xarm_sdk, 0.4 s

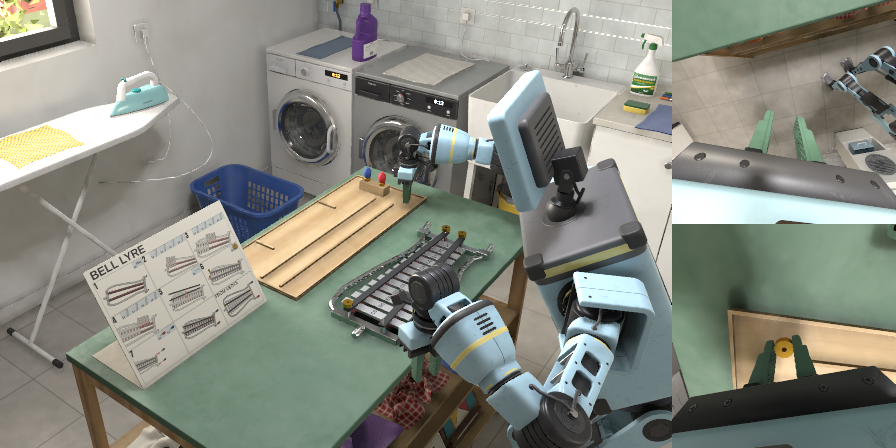R 504 -608 39, -1 0 -100, 11 99 0, 23. L 399 388 197, 1 -1 -100, -80 -59 0, 29. Base. Camera 408 1421 1145, 14 -85 -51, -99 -16 0
right.set_servo_cartesian([504.1, -607.9, 39.1, -179.7, -0.5, 173.9])
right.set_gripper_position(182)
left.set_servo_cartesian([399.3, 388.2, 197.3, -180.0, -0.6, -53.5])
left.set_gripper_position(225)
base.move(0.0, 0.0, 0.0)

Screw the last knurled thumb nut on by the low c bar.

right.set_servo_cartesian([506.4, -553.0, 95.9, -180.0, -0.5, 193.9])
right.set_gripper_position(136)
left.set_servo_cartesian([399.2, 388.3, 197.3, -179.9, -0.6, -53.5])
base.move(-0.2, -0.1, 0.0)
